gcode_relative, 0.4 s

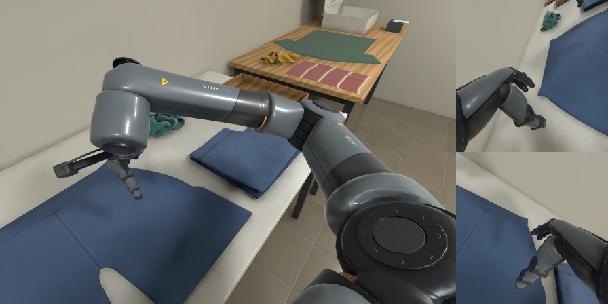R 520 -56 942, 0 0 -100, 100 0 0, 96, tips 17 -13 122, 29 106 123, 6 107 125, -18 107 121. L 549 371 963, -1 0 -100, -83 56 1, 73, tips 17 -2 124, 28 -90 125, 6 -92 124, -16 -90 121. Base. Head -35 42. Camera 119 -48 1319, 61 -43 -67, -57 -82 0

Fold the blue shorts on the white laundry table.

T2 G91 G1 X37.3 Y-18.4 Z-30.0 A-0.3 B0.1 C-13.6 S59.8
T2 M100 (thumb) 0.1 -4.7 0.0
T2 M100 (index) -0.4 4.2 -0.1
T2 M100 (middle) 0.0 6.4 0.0
T2 M100 (ring) 0.4 4.8 0.0
